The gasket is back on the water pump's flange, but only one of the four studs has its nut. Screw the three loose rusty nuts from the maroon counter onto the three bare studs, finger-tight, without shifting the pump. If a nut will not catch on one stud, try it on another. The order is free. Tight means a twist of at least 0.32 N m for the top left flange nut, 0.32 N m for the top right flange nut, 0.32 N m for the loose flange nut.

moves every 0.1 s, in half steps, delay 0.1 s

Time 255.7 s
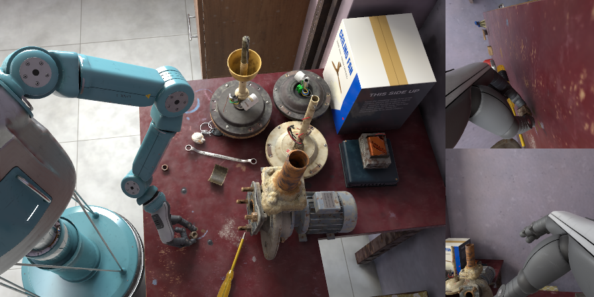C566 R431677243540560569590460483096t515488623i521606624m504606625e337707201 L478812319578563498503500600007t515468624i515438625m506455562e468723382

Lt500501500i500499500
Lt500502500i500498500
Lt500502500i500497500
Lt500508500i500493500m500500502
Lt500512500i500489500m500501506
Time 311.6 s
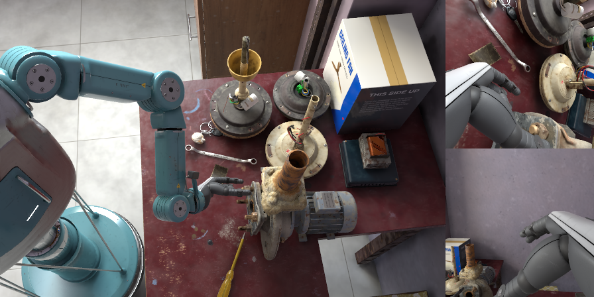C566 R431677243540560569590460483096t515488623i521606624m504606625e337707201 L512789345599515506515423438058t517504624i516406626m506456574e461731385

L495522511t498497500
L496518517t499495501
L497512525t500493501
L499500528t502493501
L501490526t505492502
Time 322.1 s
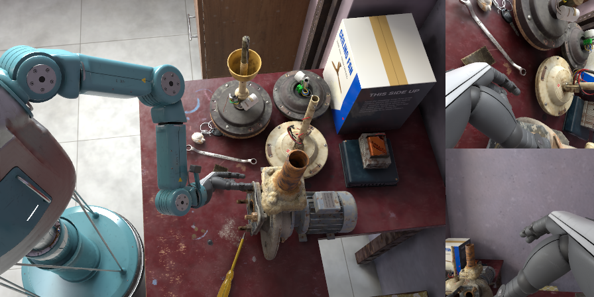C566 R431677243540560569590460483096t515488623i521606624m504606625e337707201 L514787348599515506515423438057t519503624i516406626m506456574e462729388

L500512482t497498500
L499518490t498497500
L496524500t499497500
L495522509
L496518515t500496501
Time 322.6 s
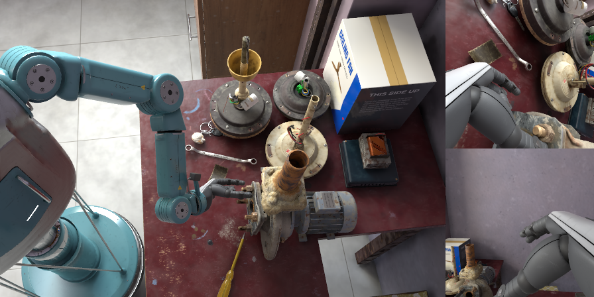C566 R431677243540560569590460483096t515488623i521606624m504606625e337707201 L513791346599515505515423438058t515504624i516406626m506456574e461732385

L497512512
Lt502494501
Lt503494501
hold
Lt504495501
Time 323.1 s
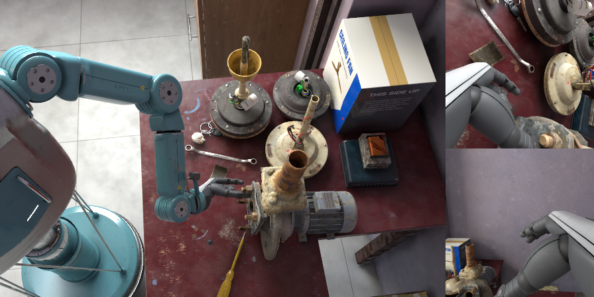C566 R431677243540560569590460483096t515488623i521606624m504606625e337707201 L513793347599515505515423437054t513501624i516406626m506456574e460732385

hold
Lt504496501
Lt505497501
L501500510t505498500
L500500520t505499500
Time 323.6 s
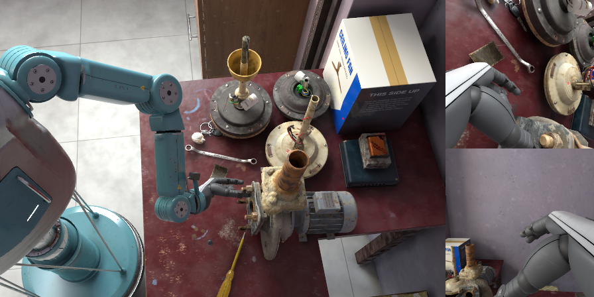C566 R431677243540560569590460483096t515488623i521606624m504606625e337707201 L513793347599515505515423437052t514498625i516406626m506456574e460732385

L501494526
L503484524t506501500
L506476515t506504500
L504474503t505507500
L505476491t502508499
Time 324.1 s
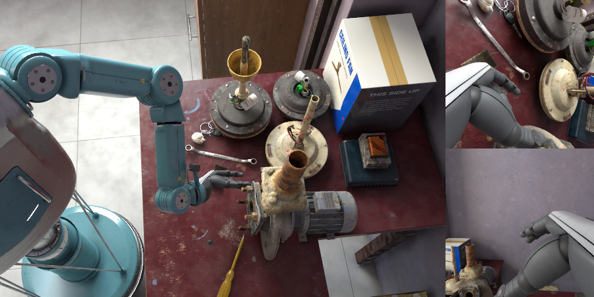C566 R431677243540560569590460483096t515488623i521606624m504606625e337707201 L513789352599515506515423437048t519494625i516406626m506456574e461729390

L506480481t500509499
L503488477t497507499
L501496478t496504499
L499506478t496502499
L500514482t497499500
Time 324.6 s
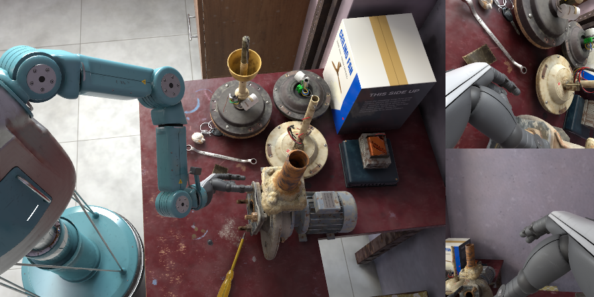C566 R431677243540560569590460483096t515488623i521606624m504606625e337707201 L514787347599515506515423438057t517503624i516406626m506456574e462730387

L497520490t498497501
L496524500
L497522508t499496501
L496518519
L497510525t501494501
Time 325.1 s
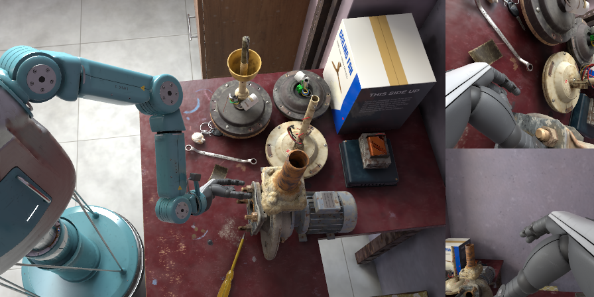C566 R431677243540560569590460483096t515488623i521606624m504606625e337707201 L513792347599515505515423438058t513504624i516406626m506456574e460732385

L499502528
L501490526t505494501
L504480520t507496500
L507474509t509500500
L506472499t509505500
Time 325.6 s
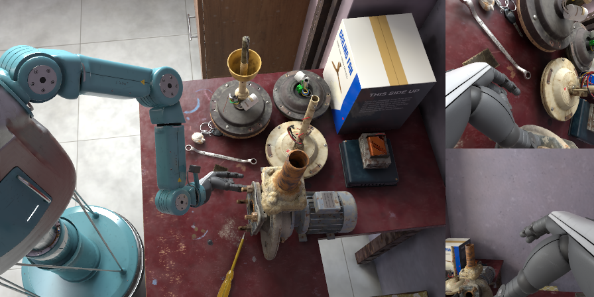C566 R431677243540560569590460483096t515488623i521606624m504606625e337707201 L513790352599515505515424437045t513491625i516406626m506456574e461730389

L507474487t507509500
L505482477t503511499
L505492473t499511499
L501502474t496508499
L500510482t495505499
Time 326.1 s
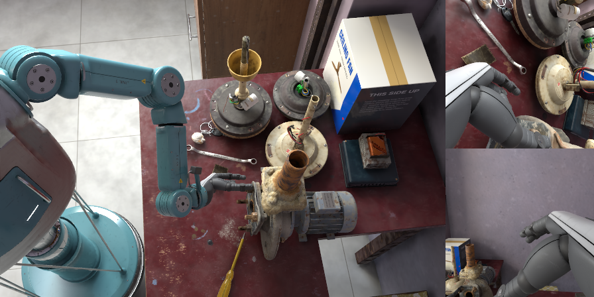C566 R431677243540560569590460483096t515488623i521606624m504606625e337707201 L514787347599515506515423438056t520503624i516406626m506456574e462730387

L497518488t495502499
L498522496t496498500
L497524504t498496501
L496520515t499495501
L497512523t501494501
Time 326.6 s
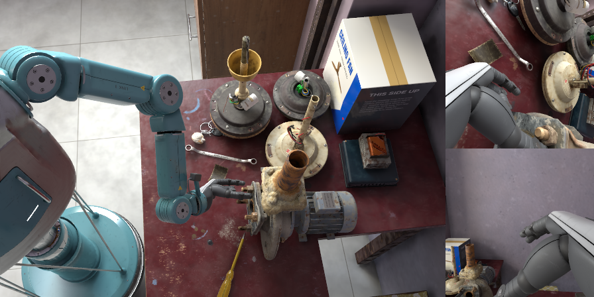C566 R431677243540560569590460483096t515488623i521606624m504606625e337707201 L513792347599515505515423438057t513503624i516406626m506456574e460732385

L497504529t502495501
L498500530t504494501
L497486529t506496501
L499468524t507499501
L501460508t506502500
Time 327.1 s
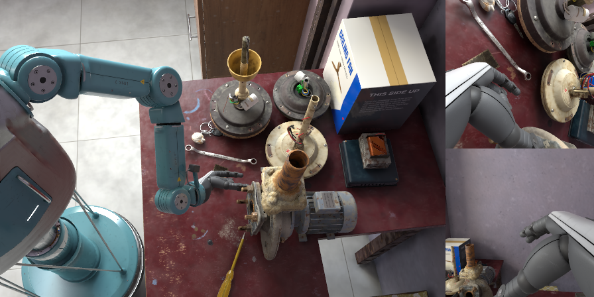C566 R431677243540560569590460483096t515488623i521606624m504606625e337707201 L513790353599515505515423438051t515497625i516406626m506456574e461729391

L504462483t501503500
L506474465t499503500
L505494455
L503500459t498501500e508508465
L503492471t499495500i500504500m500500499
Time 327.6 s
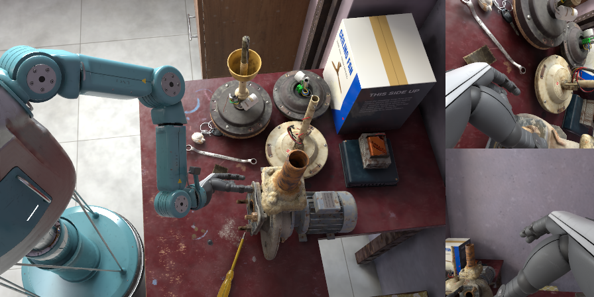C566 R431677243540560569590460483096t515488623i521606624m504606625e337708201 L514785345599515506515423438054t516500625i516406626m506456574e463729386

L502484484t499500500i499501500m500501500
L503484488t500498500i500504500m500500501
L503484488t500494500i500504500m500500501
L503488490t500491500i500504500
L503492494478496499500t500491500i500507500
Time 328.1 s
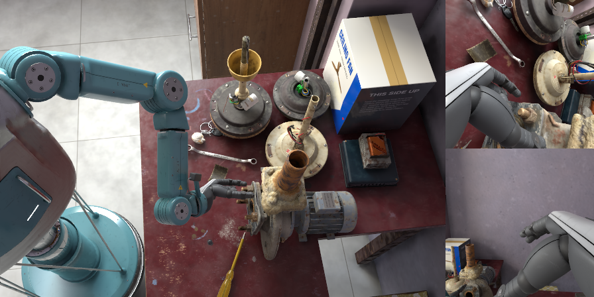C566 R431677243540560569590460483096t515488623i521606624m504606625e337708201 L514781342599515505515423438045t515494625i515412626m506457575e464729384

L502498498441492497500t500493500i500504500
L500500500413488494500t500492500i500508500
L498500502405486495500t500501500i500501500m500500499
L500500500403486495500t500497499i500507499m500500498
L500500500403486495500t500500499i500503500m500500499
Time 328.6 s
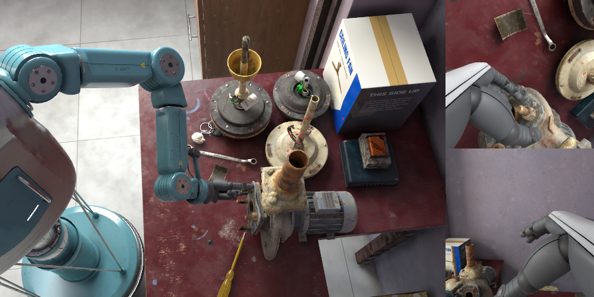C566 R431677243540560569590460483096t515488623i521606624m504606625e337708201 L514781341599514506514401507035t515487625i515419626m506456574e461722401

L500500500403486493500t500497500i500505500m500500501
L500500500403486493500t500496500i500504500m500500501
L500500500405488495500t500496500
L500500500407488495500t500499500
L498502500409488495500t500493499i500507499m500500499
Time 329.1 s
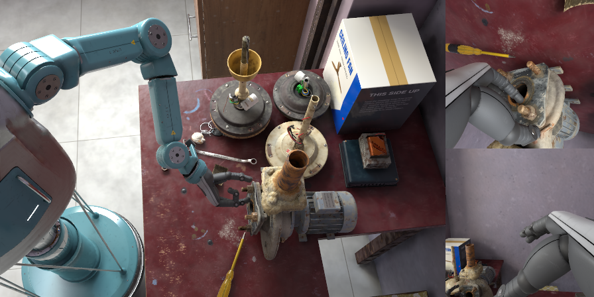C566 R431677243540560569590460483096t515488623i521606624m504606625e337708201 L515780341599514507503443582027t515482624i515425625m506457574e451719415

L498502502413488494500t500499500i500501500m500499500
L498502502423490495500t500493499i500506499m500500499e436554500
L498502502453494497500t500501500i500497500m500500501
L498500498
Li500497501
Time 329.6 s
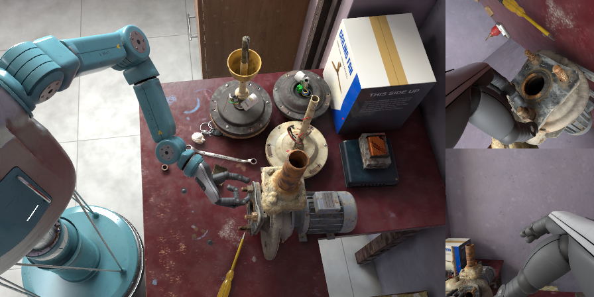C566 R431677243540560569590460483096t515488623i521606624m504606625e337707201 L514780341599515506495493600022t515479624i516427625m506456574e439729416

hold
L500500500494498499500t500497500i500502500
L502500500474496499500t500498500i500502500
L502500502453492497500t500494499i500505499m500500498
L500500500443492497500t500500501i499500500m500500499
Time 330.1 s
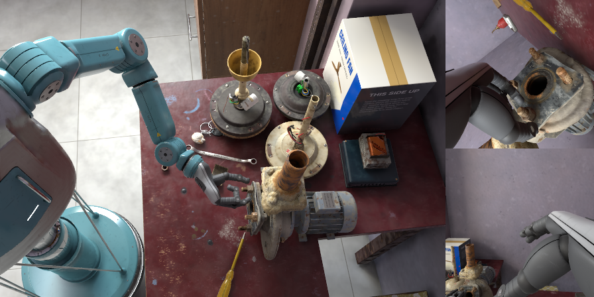C566 R431677243540560569590460483096t515488623i521606624m504606625e337708201 L515780342599515507492511599020t515477624i516428625m506456574e437732414

L500500500447492496500t500496500i500503500m500500499
L504500500468496498500t500500501i500501501m500500501
L506500499t500498500i500502500
Lt500494499i500506499m500500499
Lt500498499i500503499m500500501
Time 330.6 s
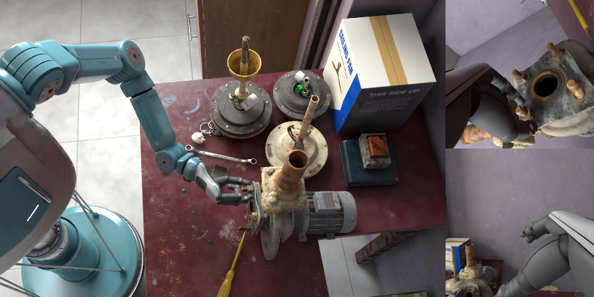C566 R431677243540560569590460483096t515488623i521606624m504606625e337707201 L515780341599515506489535593016t515474624i515431625m506457574e436736411

Lt500498500i500503500
Lt500498501i500502501m500500501
hold
Lt500496500i500504500
Lt500500499i500506500
Lt500496499i500503499
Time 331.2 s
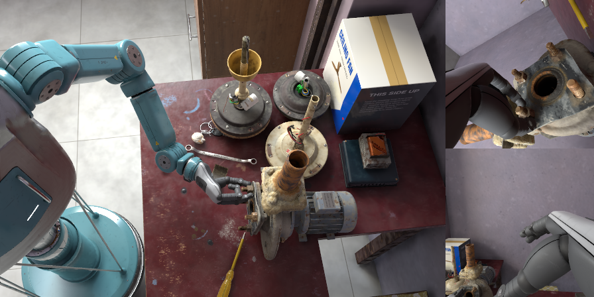C566 R431677243540560569590460483096t515488623i521606624m504606625e337708201 L515780341599515506489535593010t515471625i516436626m506457574e436736411

Lt500493498i500505498m500500497
hold
L500500500508500501500t500492499i500504499m500500497
L500500500538504501500m500500497
L500500500571510504500i501504499m500500497e518464530
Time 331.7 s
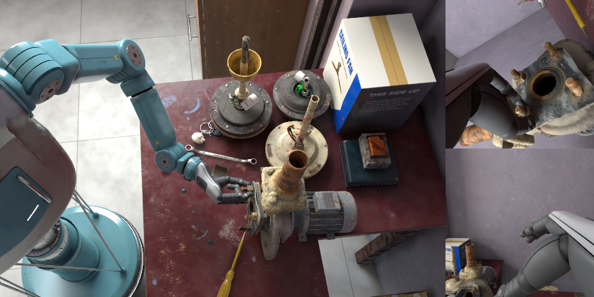C566 R431677243540560569590460483096t515488623i521606624m504606625e337708201 L515781342599515507490524597007t516469624i515439625m506456571e436734412

L502500500583514504500t500494498m500500497e536450528
L502500498581514504500m500500497
L502500498583512504500m500500497
L500500498587514506500
L500500500593514507500m500499498
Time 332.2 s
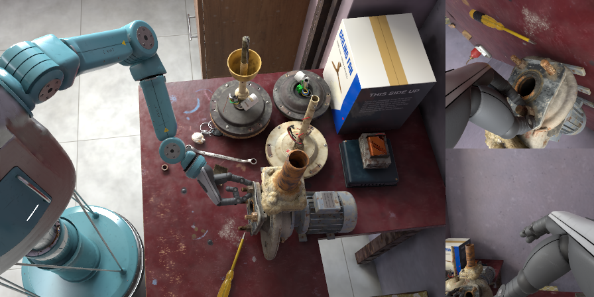C566 R431677243540560569590460483096t515488623i521606624m504606625e337707201 L515781341599514506502450586007t516469624i516439625m507456566e449721415

L500500500597514507500
L500500500597514507500
L500500500597514507500
L500500500599514506500
L500500500599514504500
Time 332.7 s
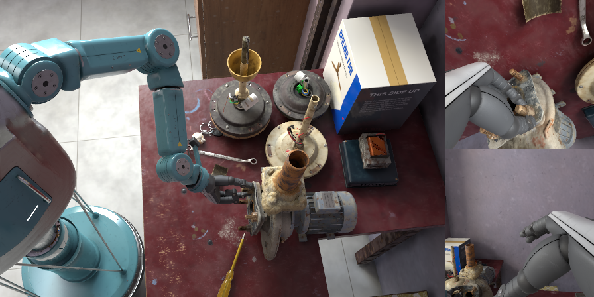C566 R431677243540560569590460483096t515488623i521606624m504606625e337707201 L515781341599515505514402515007t516469624i516438625m507455565e460721403

L500498500597514505500
L500498500597512505500
L500498500581510502500t499497499i500503499
L500498498542504501500t500499500i500501500
Lt500501500i500499500
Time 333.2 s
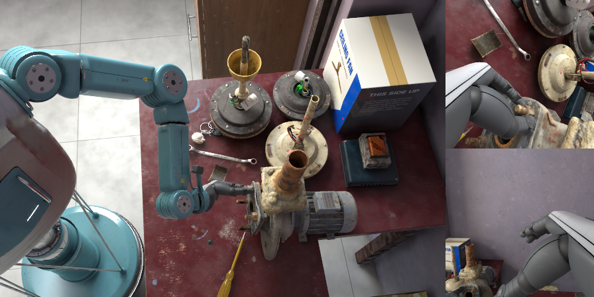C566 R431677243540560569590460483096t515488623i521606624m504606625e337707201 L515781341599515505516418446007t516469624i516437625m507455565e464728386

L500498500t500502500i500499500
L500498500502500498500t500503500i500498500
Lt500504500i500498500
Lt500506500i500495500m500500502
Lt499505500i500495500m500499504
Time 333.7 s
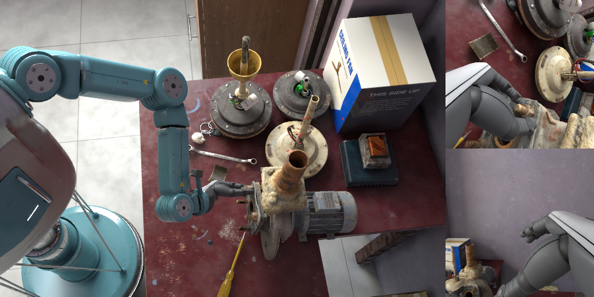C566 R431677243540560569590460483096t515488623i521606624m504606625e337707201 L515780341599514505515418445014t516473624i516434625m507455565e464728386

Lm500501506
Lm500501506
L498500500
L496500500m500500503
L494500501484498500500
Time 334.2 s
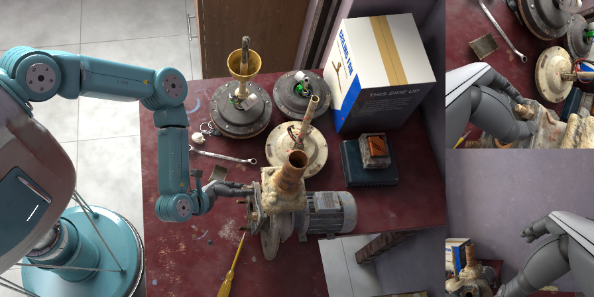C566 R431677243540560569590460483096t515488623i521606624m504606625e337707201 L515780341599514505515418445018t515476624i516430625m507456573e464728386

L496500500449492498500
L500500502423488495500
L500500500413486496500
L500500500411488496500
L500498500411488495500
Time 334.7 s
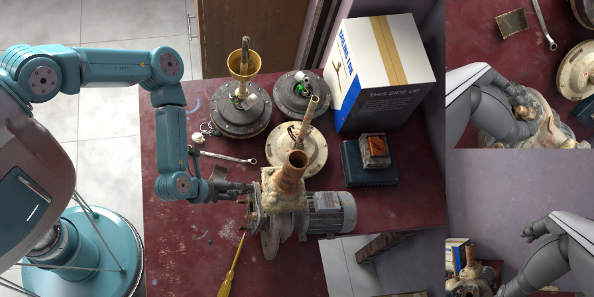C566 R431677243540560569590460483096t515488623i521606624m504606625e337707201 L514781341599515506514401507019t515476624i516430625m507456574e460722401

L500500500413488494500
L500500500413488494500
L500500500411488495500
L500500500411488496500
L498502500429490496500e463514525
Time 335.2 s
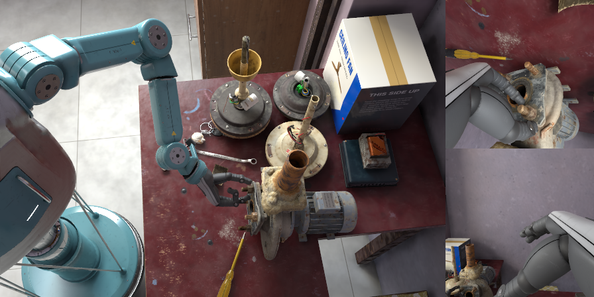C566 R431677243540560569590460483096t515488623i521606624m504606625e337707201 L515780341599514506504438578019t515476624i516430625m507456574e452719414

L498502500464494498500
L500502500488498499500
hold
hold
hold
L502498500466494498500
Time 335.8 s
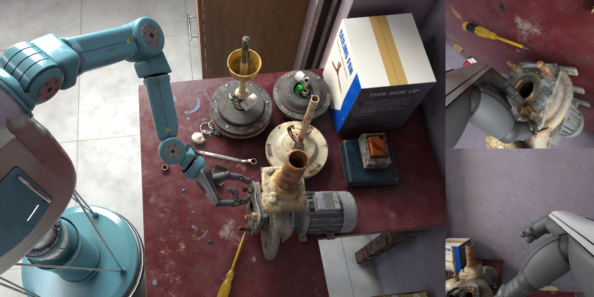C566 R431677243540560569590460483096t515488623i521606624m504606625e337707201 L514781341599515506502452588019t515476624i516430625m507456574e449720416

L502498500431490496500
L498502504417488494500e433558496
L498502504421488495500t500498500i500502500
L502500498449494496500t500497500i500503500
L504500498480498498500t500499500i500502500
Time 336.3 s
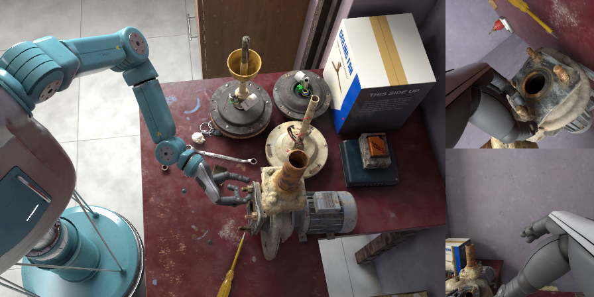C566 R431677243540560569590460483096t515488623i521606624m504606625e337707201 L515781342599515507492509599018t515476624i516430625m507456574e437732414

L504500500t500498500i500502500
L502500500t499501500i499500500
hold
Lt500499500i500502500
Lt500496500i500505500
hold
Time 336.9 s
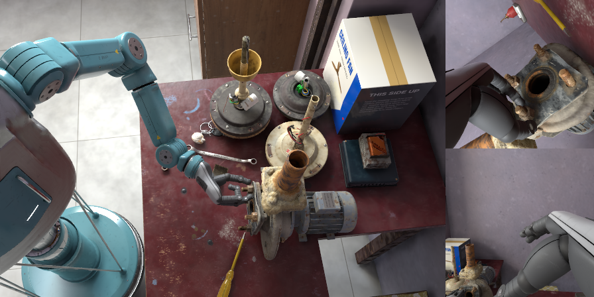C566 R431677243540560569590460483096t515488623i521606624m504606625e337707201 L515781342599515506492513599014t515473624i515434625m507456574e437732414

Lt500496500i500505500
Lt500496500i500505500
hold
Lt500501500i500502500
Lt500497499i501505498m500500499
L500500500506502501500t500495498i501507497m500500497
